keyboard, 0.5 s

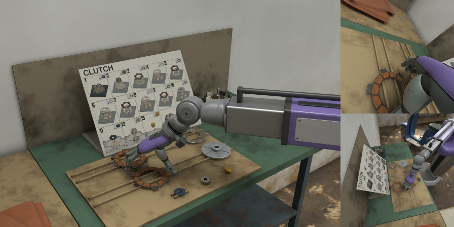R -52 615 868, 1 100 -1, -99 1 14, 93, tips 15 -24 115, 21 118 110, 4 119 114, -13 120 110, -29 114 89. Base. Camera 656, 0 44 90, 100 -1 0

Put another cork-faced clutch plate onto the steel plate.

> a1 f20
